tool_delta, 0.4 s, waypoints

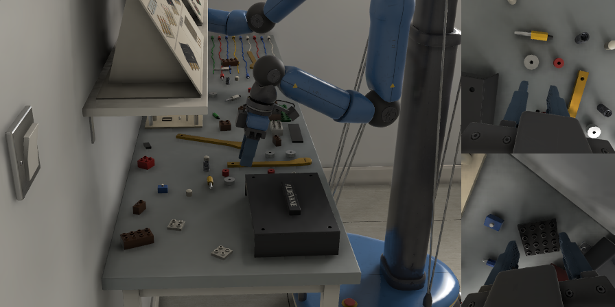R -209 686 2107, -1 100 0, -73 0 68, 63. L 34 666 1403, -24 97 -7, -5 6 100, 31. Base. Camera 1505, 0 42 91, 100 1 0

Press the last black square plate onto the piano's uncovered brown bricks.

R498501503500499500500 L500500500 B500500500
